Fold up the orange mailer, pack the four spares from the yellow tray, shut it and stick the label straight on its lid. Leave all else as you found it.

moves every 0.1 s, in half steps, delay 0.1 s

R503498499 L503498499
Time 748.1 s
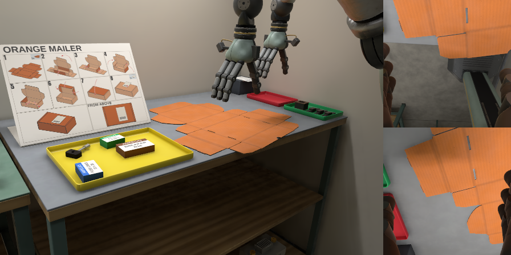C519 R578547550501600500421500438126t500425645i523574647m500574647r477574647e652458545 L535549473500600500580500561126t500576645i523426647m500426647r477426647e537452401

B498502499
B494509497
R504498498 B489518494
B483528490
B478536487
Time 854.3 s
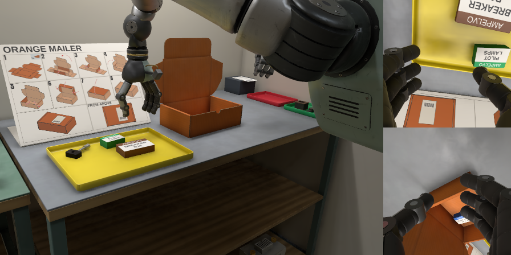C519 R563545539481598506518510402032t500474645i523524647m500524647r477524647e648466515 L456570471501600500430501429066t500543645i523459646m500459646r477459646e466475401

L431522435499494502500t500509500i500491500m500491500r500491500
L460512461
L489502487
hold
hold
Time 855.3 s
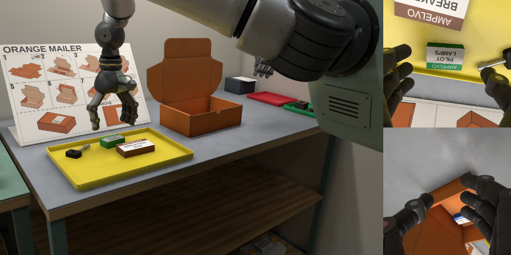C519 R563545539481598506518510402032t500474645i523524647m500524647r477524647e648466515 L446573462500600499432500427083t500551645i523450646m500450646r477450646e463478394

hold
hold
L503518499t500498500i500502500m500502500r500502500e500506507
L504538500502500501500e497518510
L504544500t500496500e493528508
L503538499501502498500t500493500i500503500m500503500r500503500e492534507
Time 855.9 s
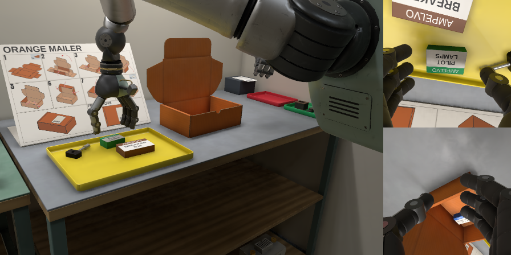C519 R563545539481598506518510402032t500474645i523524647m500524647r477524647e648466515 L447578462500600500432500427081t500550645i523452646m500452646r477452646e462481395

L503534499t500501500i500501500m500501500r500501500
L502530497t500498500i500502500m500503500r500503500
L503516499t500502500i500500501m500500501r500500501
Li500500501
L503498499i500499500m500499500r500499500
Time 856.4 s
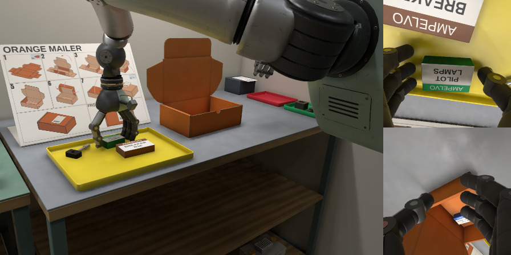C519 R563545539481598506518510402032t500474645i523524647m500524647r477524647e648466515 L447586463501600500431501427077t500548645i523453647m500453647r477453647e461486396

Lt500499500i500501500m500502500r500502500
Lt500496500i500505500m500505500r500505500
Lt500492500i500508500m500508500r500508500
Lt500489500i500511500m500511500r500511500
Lt500490500i500511500m500511500r500511500
Lt500496500i500505500m500505500r500505500
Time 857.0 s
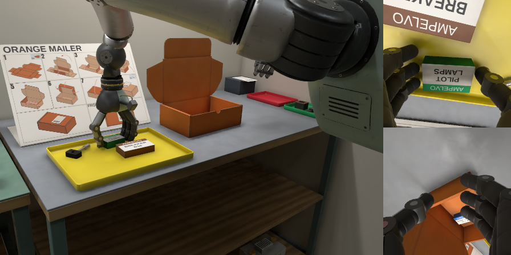C519 R563545539481598506518510402032t500474645i523524647m500524647r477524647e648466515 L447586462501600500431501427061t500541645i523461647m500462647r477462647e461486396

Lt500501500i500505500m500501500r500505500
Lt500497499i500500499m500501499r500501499
Lt500493499i500502499m500503499r500502499
Lt500489498i500503499m500505499r500503499
hold
Li500503500m500506500r500506500
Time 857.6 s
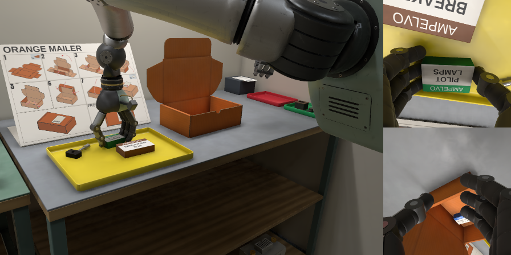C519 R563545539481598506518510402032t500474645i523524647m500524647r477524647e648466515 L447586462501600500431501427056t500537645i523468646m500464647r477464647e461486396

Lt500491499m500507499r500507499
Lm500508499
Li500501500
hold
hold
L504462500
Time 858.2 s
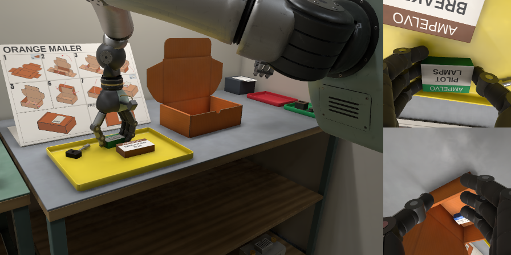C519 R563545539481598506518510402032t500474645i523524647m500524647r477524647e648466515 L447586462501600500431501427055t500537645i523470646m500464647r477465647e461486396

L511428504
L535428520
L558448536499502502500
L573460549499506502500e523474548
L583466557500506500500e528476555
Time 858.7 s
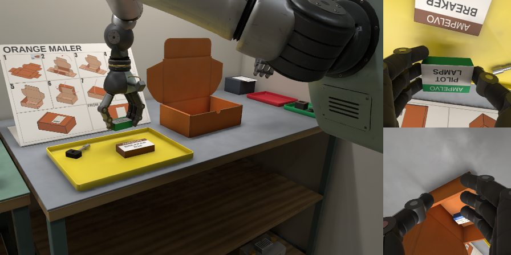C519 R563545539481598506518510402032t500474645i523524647m500524647r477524647e648466515 L455572468500600500430500428055t500537645i523470646m500464647r477465647e465478400

L587470557500506500500e530480559
L586472554e534484561
L586474554500504500500e539484564
L587478557500504500500e548476565
L586486559e552478567
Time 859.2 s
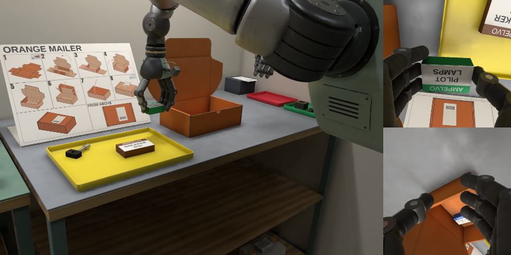C519 R563545539481598506518510402032t500474645i523524647m500524647r477524647e648466515 L481564487500600500427500432055t500537645i523470646m500464647r477465647e475472416

L589492558500502500500e552492567
L588498555e552504567
L585500556503502499500e555504564
L578506552503502499500e553510561
L567518543
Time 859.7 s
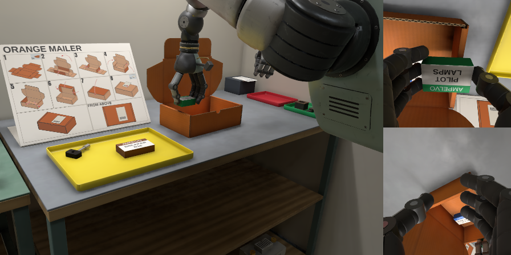C519 R563545539481598506518510402032t500474645i523524647m500524647r477524647e648466515 L502563502500600500426500433055t500537645i523470646m500464647r477465647e489471433

L546542529500502500500
L523564513
L506572501
L499572497
L498558496
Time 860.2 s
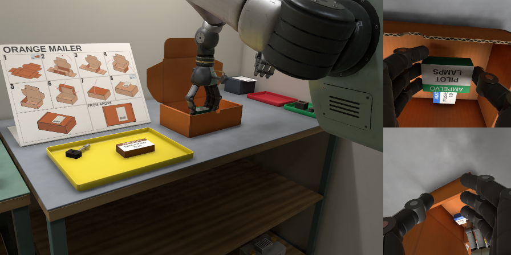C519 R563545539481598506518510402032t500474645i523524647m500524647r477524647e648466515 L510578508500600499425499434055t500537645i523470646m500464647r477465647e492482441

L499540497
L502520497
hold
L499498497
L499498497
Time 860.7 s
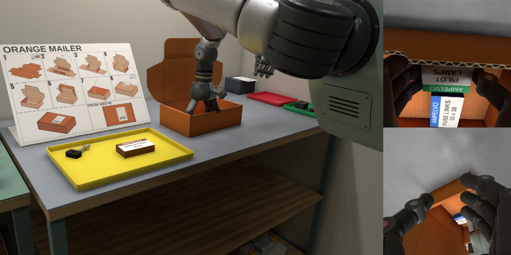C519 R563545539481598506518510402032t500474645i523524647m500524647r477524647e649466515 L510586508500600500425500434055t500537645i523470646m500464647r477465647e492485442

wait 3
L499498497
hold
hold
Lt500496500m500504500r500503500
Lt500499500m500501500r500501500
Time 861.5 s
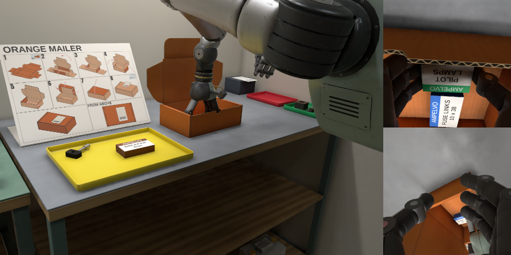C519 R563545539481598506518510402032t500474645i523524647m500524647r477524647e649466515 L510586508500600500425500434055t500537645i523470646m500464647r477465647e492485442

Lt500501500i500499500m500499500r500499500
Lm500499500
Lt500501500i500498500m500499500r500499500
Lt500501500i500498500m500499500r500499500
Lt500504500i500495500m500495500r500495500
Lt500505500m500496500r500496500
Lt500503500i500496500m500497500r500497500
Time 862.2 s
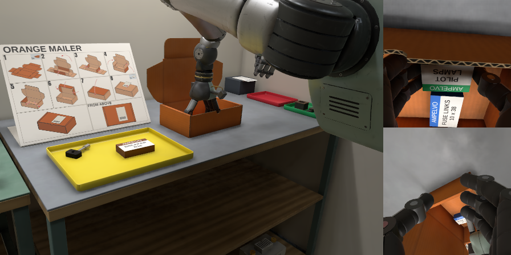C519 R563545539481598506518510402032t500474645i523524647m500524647r477524647e649466515 L510586508500600500425500434065t500542645i523465646m500459647r477460647e492485442

Lt500501500i500494500m500500499
Lm500501500
hold
L500476496
L500432496
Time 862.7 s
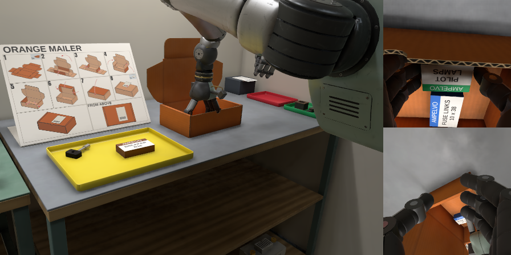C519 R563545539481598506518510402032t500474645i523524647m500524647r477524647e649466515 L510584508500600500425500434065t500542645i523461646m500460647r477460647e491484442

L496404495
L492404491
L477426475500508500500e500444472
L453456457500524500500e482448455
L434478443500534500500e463466444
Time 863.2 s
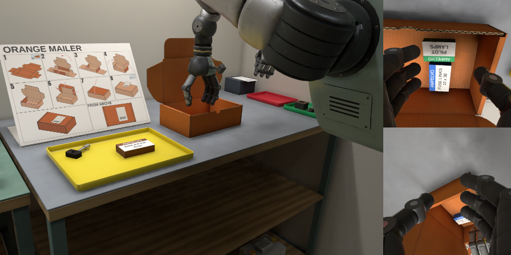C519 R563545539481598506518510402032t500474645i523524647m500524647r477524647e648466515 L505564503499600500420500441065t500542645i523460646m500460647r477459647e489469433

L423492433498538499500e447492439
L421498429498538499500e446500437
L424502428498538499500e454496436
L432502433498542499500t500503500i500496501m500496500r500497500
L442506436500548500500t500504500i500495501r500496500
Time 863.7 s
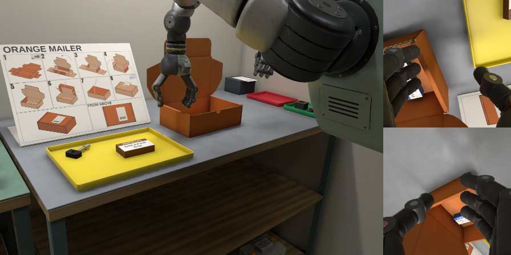C519 R563545539481598506518510402032t500474645i523524647m500524647r477524647e648466515 L484563484500600500403500474066t500543645i523460646m500460647r477459647e476467414

L450512439500556500500m500496500
L458514441498560499500e471514453
L462516441497564501500e473516454
L464516442499566502500e478512455
L466516443500566500500t500503500i500497500m500497500r500497500e478514455
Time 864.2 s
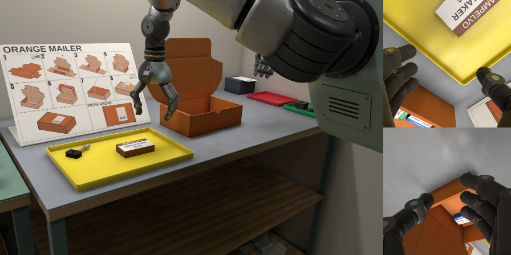C519 R563545539481598506518510402032t500474645i523524647m500524647r477524647e648466515 L473568468500600501405500531072t500546645i523456647m500456647r477456647e468469398

L469518443498564499500t500504500i500496500m500496500r500496500e476524454
L468518444498566499500e476528454
L466518443498566499500
L475514455500550500500
L490506478500524500500
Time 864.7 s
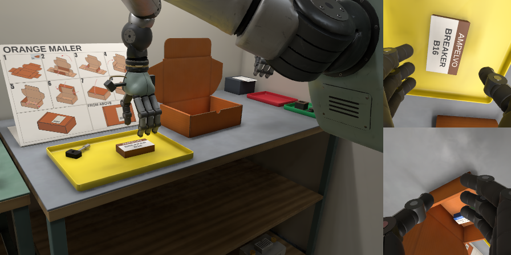C519 R563545539481598506518510402032t500474645i523524647m500524647r477524647e648466515 L464573453501600501439500579079t500549645i523452647m500452647r477452647e463475384

hold
L502496501499500502500
L503498499
hold
L503508499t500498500i500502500m500502500r500502500
